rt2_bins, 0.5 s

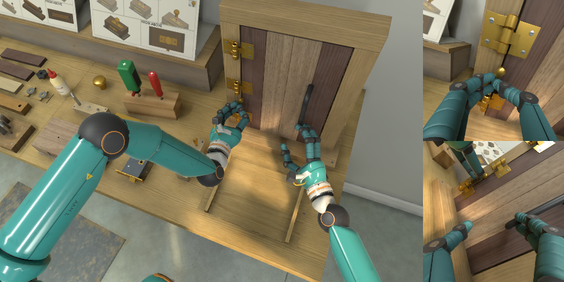R 645 -151 967, 78 63 2, 27 -36 89, 75, tips 0 -46 146, 12 45 146, -12 48 147. L 691 28 973, 99 5 -11, 7 -97 22, 0, tips 0 5 144, 12 -6 146, -12 -6 146. Base. Camera 179 -178 1714, 44 27 -86, 38 -92 -10

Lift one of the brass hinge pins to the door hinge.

0 128 128 128 128 128 128 110 128 128 128 128 128 128 128 128 128 127 128 132 81 127 133 255 128 127 128 128 129 128 128 129 127 128 128 128
